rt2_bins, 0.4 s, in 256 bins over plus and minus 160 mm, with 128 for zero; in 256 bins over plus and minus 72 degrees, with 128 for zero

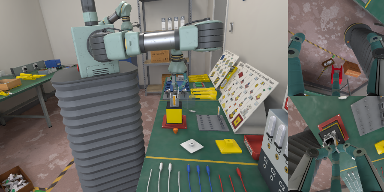R 404 -121 217, 5 9 -99, 8 -99 -9, 2, tips 0 -8 146, 10 6 146, -7 4 145. L 304 450 432, 0 0 -100, 50 -87 0, 142, tips 0 82 147, 71 -41 147, -71 -41 147. Base. Camera -35 -911 532, 28 89 -37, 94 -33 -8

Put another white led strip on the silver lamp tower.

0 128 131 121 124 130 128 255 128 128 128 128 128 128 128 128 128 128 128 128 128 128 128 0 128 128 128 128 128 128 128 128 128 128 128 128
